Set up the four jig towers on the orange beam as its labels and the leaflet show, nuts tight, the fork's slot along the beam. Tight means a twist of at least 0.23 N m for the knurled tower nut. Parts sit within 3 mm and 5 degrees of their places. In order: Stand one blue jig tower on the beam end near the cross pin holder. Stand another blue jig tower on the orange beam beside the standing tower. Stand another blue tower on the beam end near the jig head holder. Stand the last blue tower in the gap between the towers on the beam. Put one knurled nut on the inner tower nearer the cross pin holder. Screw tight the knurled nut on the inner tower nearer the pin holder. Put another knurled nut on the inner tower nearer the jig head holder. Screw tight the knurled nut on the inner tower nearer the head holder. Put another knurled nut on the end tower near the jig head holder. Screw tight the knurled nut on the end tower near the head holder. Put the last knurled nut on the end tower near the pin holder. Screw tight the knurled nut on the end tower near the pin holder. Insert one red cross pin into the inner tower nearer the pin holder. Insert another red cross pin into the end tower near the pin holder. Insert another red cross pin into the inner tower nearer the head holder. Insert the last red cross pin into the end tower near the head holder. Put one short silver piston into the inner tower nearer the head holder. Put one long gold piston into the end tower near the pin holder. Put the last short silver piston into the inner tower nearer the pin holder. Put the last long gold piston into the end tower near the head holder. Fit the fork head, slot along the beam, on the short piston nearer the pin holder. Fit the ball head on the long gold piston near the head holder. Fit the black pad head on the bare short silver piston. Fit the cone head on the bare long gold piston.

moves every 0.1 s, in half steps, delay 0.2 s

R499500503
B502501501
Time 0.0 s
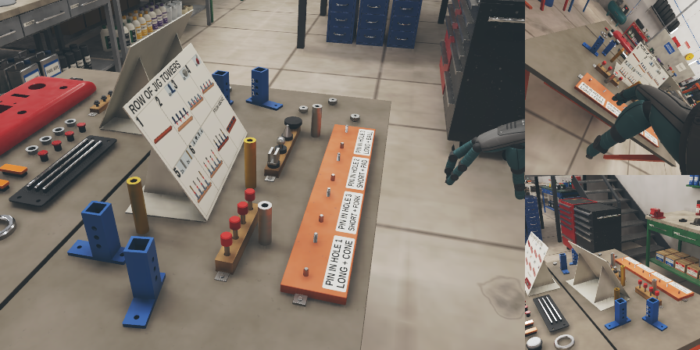C533 R581600397500600500410500544081t513490603i518589604m503589605e680553414

B508505502
B516510504
B525516507
B533521510
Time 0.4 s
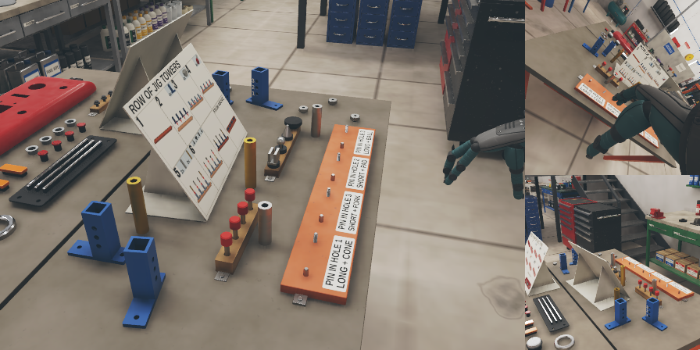C533 R578600396500600500410500543081t513490603i518589604m503589605e677553413

B539525511
B545529513
B551532514
B555535516
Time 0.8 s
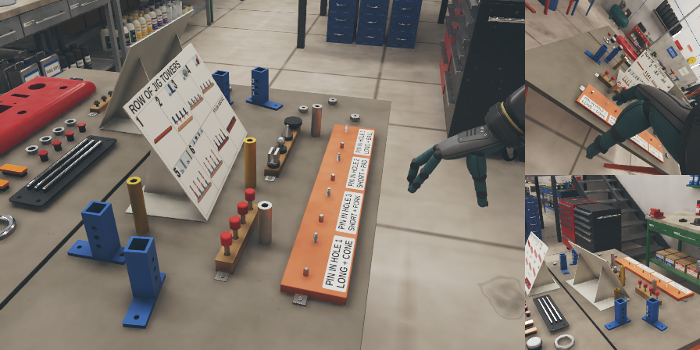C533 R560600390500600500409500541081t513490603i518589604m503589605e658553410

B558537517
B560539517
B561539517
B560539517
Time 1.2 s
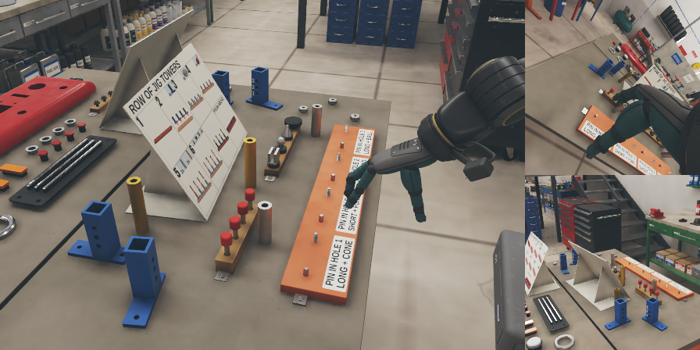C533 R533600380500600500407500536081t513490603i518589604m503589605e630553405

B559538517
R501498502 B556536516
B552533515
B547530513
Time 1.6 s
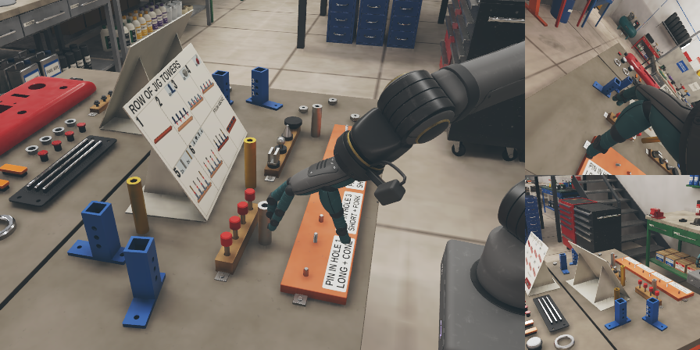C533 R505601368500600500405500532081t513490603i518589604m503589605e601553398

B541526511
B534521510
B526517508
B518512505
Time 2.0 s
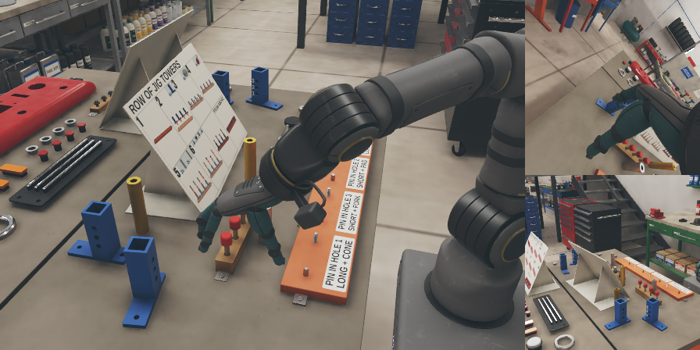C533 R486601359500600500404500528081t513490603i518589604m503589605e581553392

B510506502
hold
hold
hold
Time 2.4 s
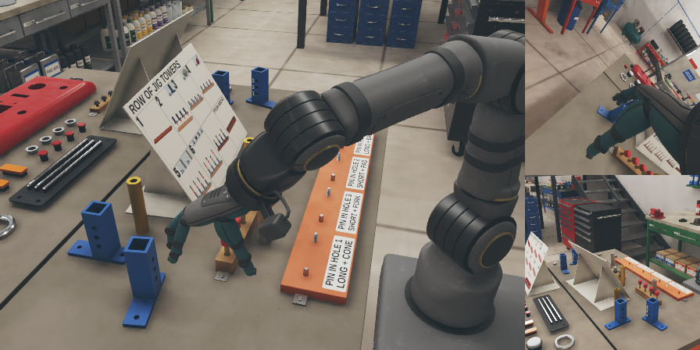C533 R481601357500600500404500527081t513490603i518589604m503589605e576553391

hold
hold
hold
R485508518500516500500t500502501i500498501m500497500
R471516533500530500500t500508501i500492501m500492500
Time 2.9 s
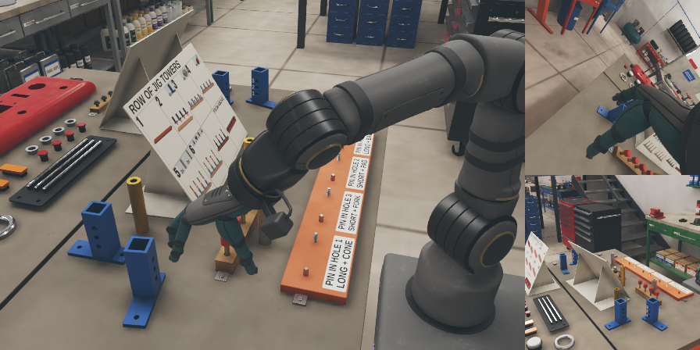C533 R481600357500600500404500527081t513490603i518589604m503589605e576553391

R459524548500542500500t500505501i500494501m500499500
R455526550500546500500t500515503i500490502m500494500
R455528550500548500500t500504500i500498500
R455528550500548500500i500497500
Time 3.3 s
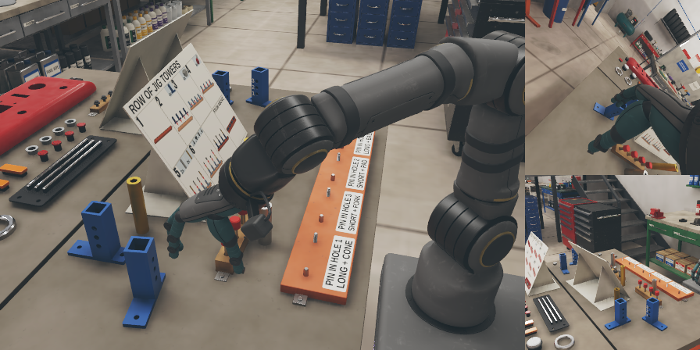C533 R477603362500600500409500542076t513496605i518582606m503585605e570553389

R456528552500548500500i500500499m500496500
R454526553501546502500t500505500i500497500m500496500
R456526552501546502500t501520500i500488501m500491500
R454528553501546502500t500499500i500501500m500499500
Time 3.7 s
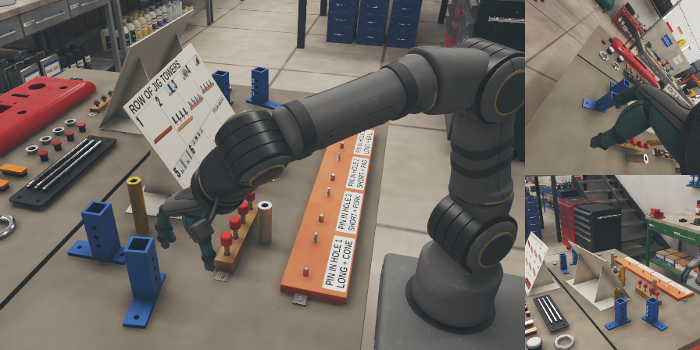C533 R469608370501600500424500565067t513500605i518578606m503580605e562555386

R456528552500548500500m500502500
R455528550500548500500
R455528550500548500500
R455528550500546500500
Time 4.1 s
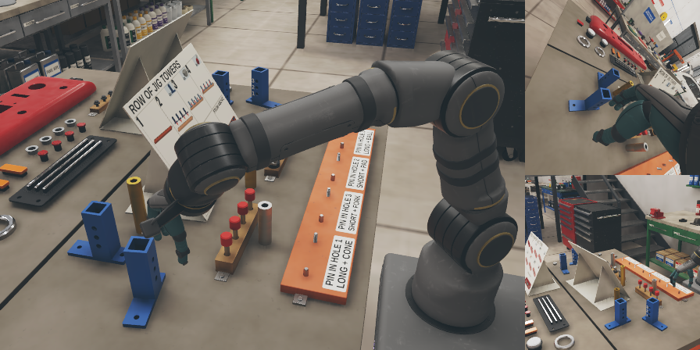C533 R462612378500600500445500583062t513503605i518577606m503577605e551559383

R456526552501546502500
R456526552501546502500
R455526550500548500500
R454528553500548500500
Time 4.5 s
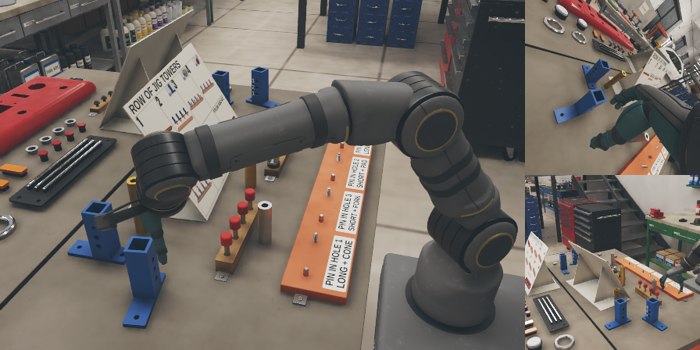C533 R455617386500600500469500595066t513500605i518579606m503578605e540566381

R454530553500548500500
R458532551501544502500
R467536538501536502500
R477536528500526500500
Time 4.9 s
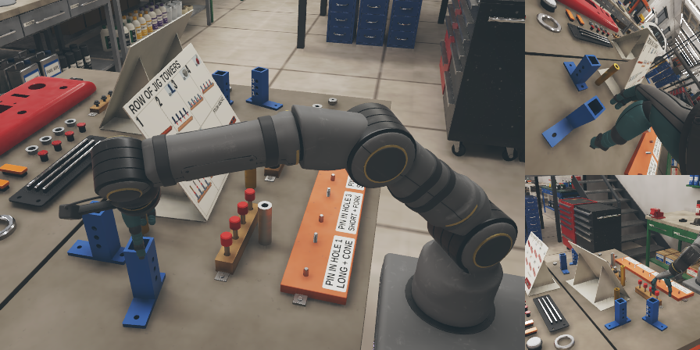C533 R447621395501600500496500600066t513500605i518579606m503578605e527579381

R488526514
hold
hold
hold
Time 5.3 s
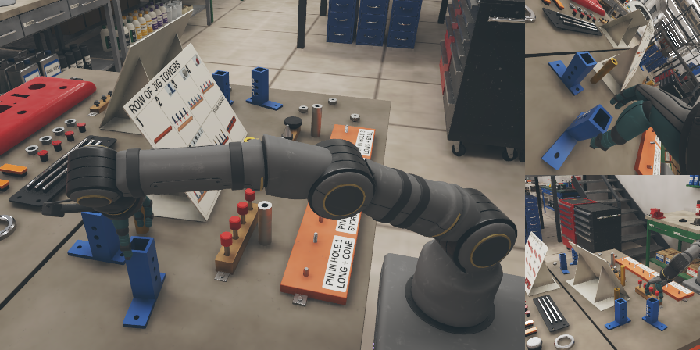C533 R444627399501600500510500599066t513500605i518579606m503578605e521589382

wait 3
R500498504
R500496504
hold
hold
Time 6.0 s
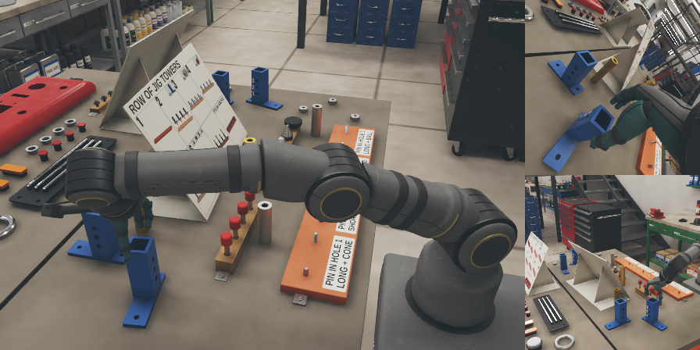C533 R443627399501600500510500599066t513500605i518579606m503578605e521589382

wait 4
R502532503t500504500i500496500m500494500
R503560505t500510500i500491500m500489500
R504568507t500510500i500490500m500488500
R503554505t500510500i500490500m500488500
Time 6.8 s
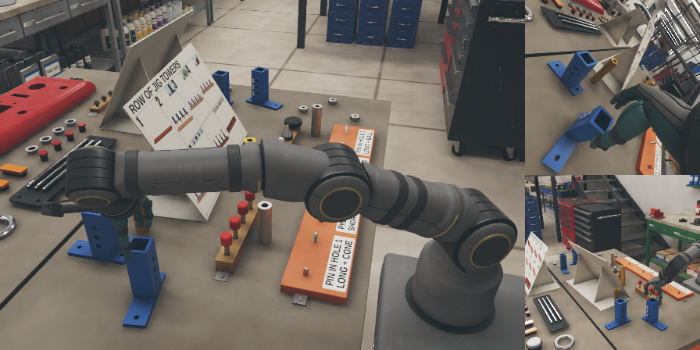C533 R443629399501600500510500599062t513502605i518577606m503576605e521588382

R502530503t500509500i500490500m500488500
Rt500509500i500488500m500490500
Rt500510500i500494500m500501500
Rt500504499i500496499m500497499
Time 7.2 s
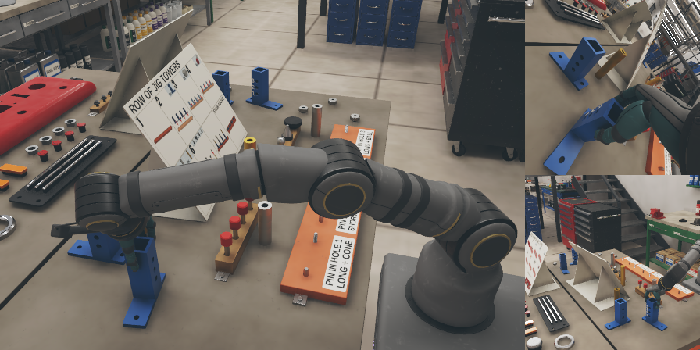C533 R444637400501600500510500599038t513513605i518564606m503563606e522587382

Rt501515496i500490497m500493497
R500500500t502525492i499481494m500487496
R500490500t502528491i499480494m500487496
R500478500t502529491i499479494m501486496
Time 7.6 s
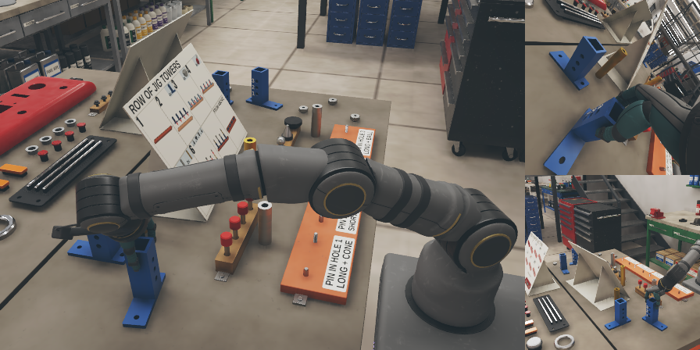C533 R444638400501600500510500599035t513515604i518562605m503563605e522587382

R500458500
R501440502m501487496
R504446502m500488496
R504458502
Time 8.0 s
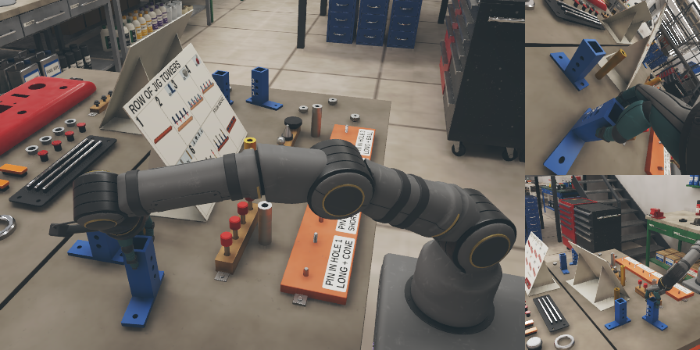C533 R443634399501600500510500599034t513514605i518561605m504561605e522587382

hold
hold
hold
hold
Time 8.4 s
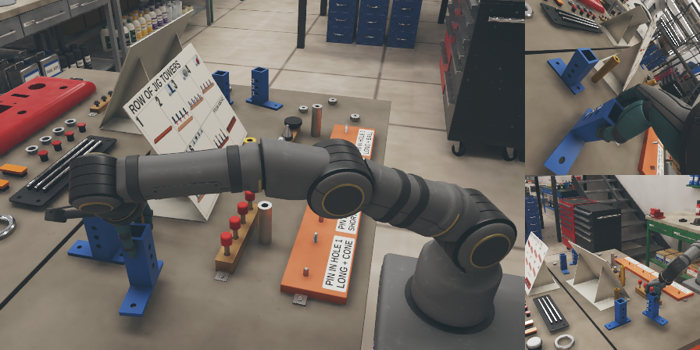C533 R444629400501600500510500599034t513514605i518561605m503561605e521587382

hold
hold
R504494502
hold
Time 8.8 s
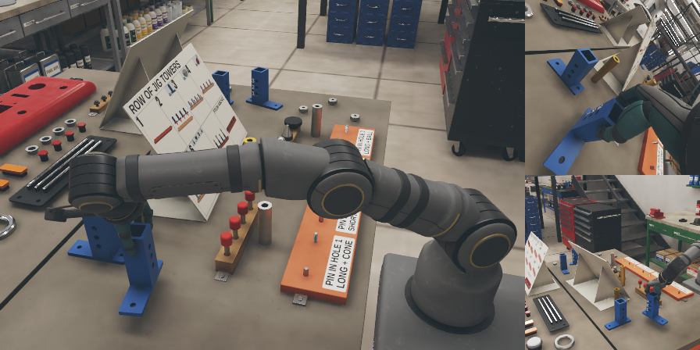C533 R444629400501600500510500599034t513514605i518561605m503561605e521587382

hold
hold
R506490503499496503500
R512488505498490501500
R520484507498480501500
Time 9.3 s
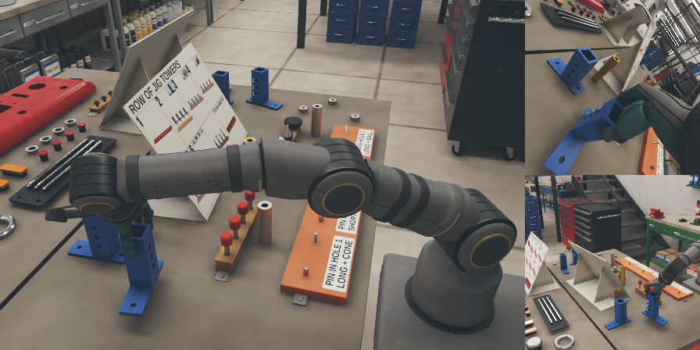C533 R444629400501600500510500599034t513514605i518561605m503561605e522586382

R527482507500472500500
R535478507500462500500
R542476508500456500500
R545474509500450500500
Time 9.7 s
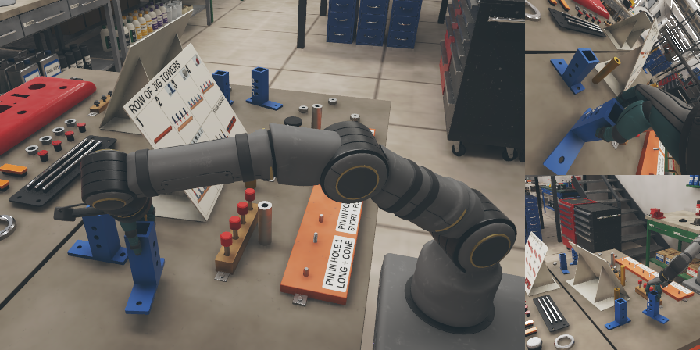C533 R446628400500600500499500600034t513514605i518561605m503561605e529576383

R547476509500450500500
R546476510500448500500
R546476510499450498500
R546474510499450498500
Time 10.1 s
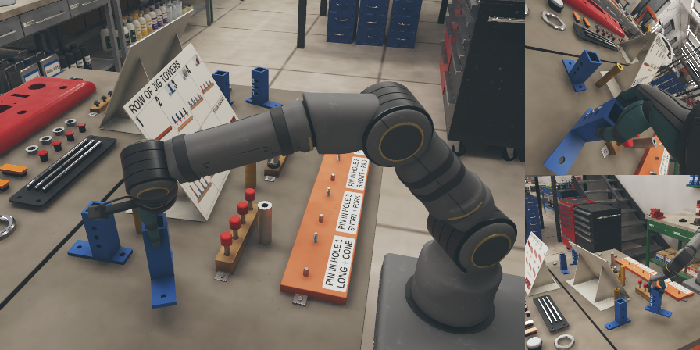C533 R453625401500600501472499596034t513514605i518561605m503561605e542564386

R546474510499450498500
R544474511500450500500
R544474511500448500500
R543474510500448500500
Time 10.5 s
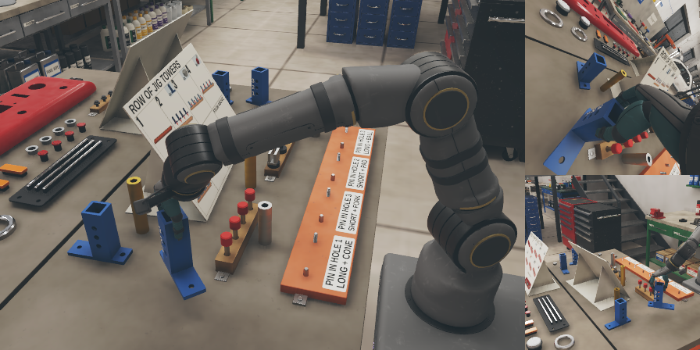C533 R461623403501600501445500584034t513514605i518561605m503561605e555557389

R543474510499450498500
R543474510499450498500
R544474511499450498500
R544476511500450500500
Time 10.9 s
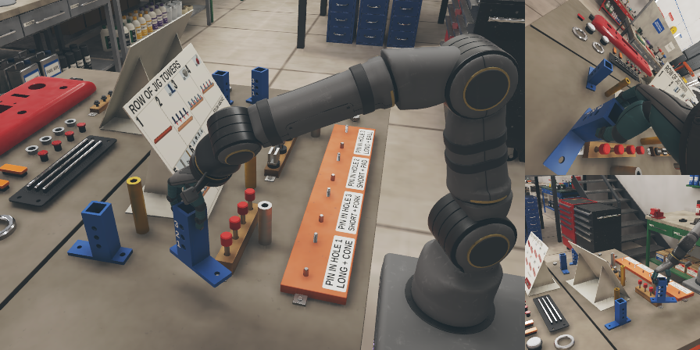C533 R468619404500600501423500564034t513514605i518561605m503561605e567554392

R546476510500450500500
R546478510500450500500
R545480509499448498500
R544482511499448498500
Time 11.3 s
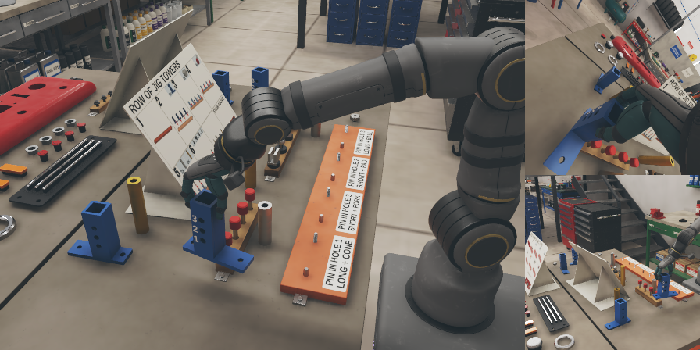C533 R475617406500600501408500540034t513514605i518561605m503561605e578553394

R544486511499448498500
R546490510500448500500
R546492510500448500500
R546494510500448500500
